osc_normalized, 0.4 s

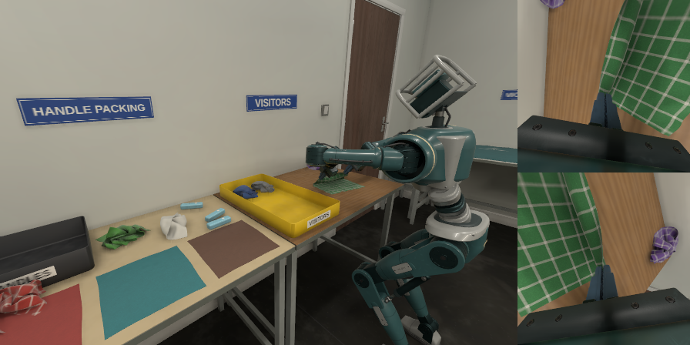R 480 -116 842, 59 0 -80, 78 -22 58, 2. L 514 84 844, 55 -22 -80, -81 7 -58, 1. Base. Camera -278 1157 1287, 75 -58 -30, -62 -79 -2

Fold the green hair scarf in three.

[0.207, -0.039, 0.075, -0.002, 0.030, 0.013, 1.00, 0.210, -0.046, 0.073, 0.010, 0.032, -0.008, 1.00, 0.000, 0.000, 0.000]
